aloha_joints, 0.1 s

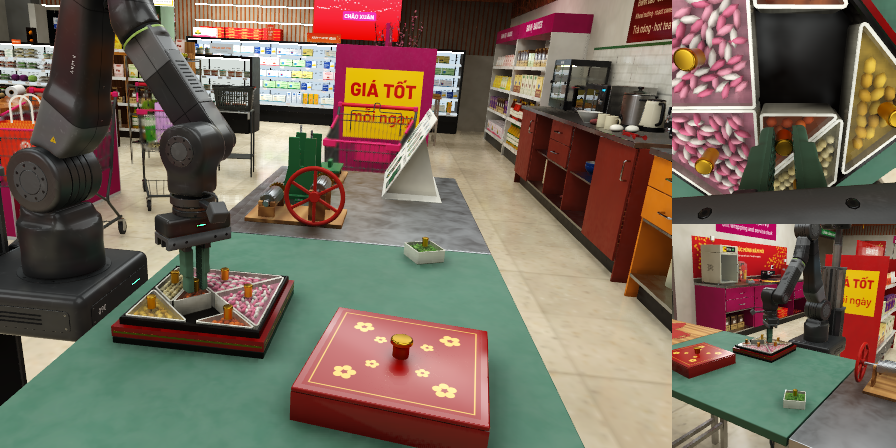R joints 10 26 116 0 37 30, 368 -121 876, 0 0 -100, -65 -76 0, 14. Torso joints 429. Base. Camera 671 -900 1238, -9 95 -29, 99 11 5
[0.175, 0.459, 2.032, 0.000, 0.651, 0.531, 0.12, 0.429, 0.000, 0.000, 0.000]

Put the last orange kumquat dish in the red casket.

[0.173, 0.461, 2.032, 0.000, 0.651, 0.533, 0.33, 0.429, 0.000, 0.000, 0.000]
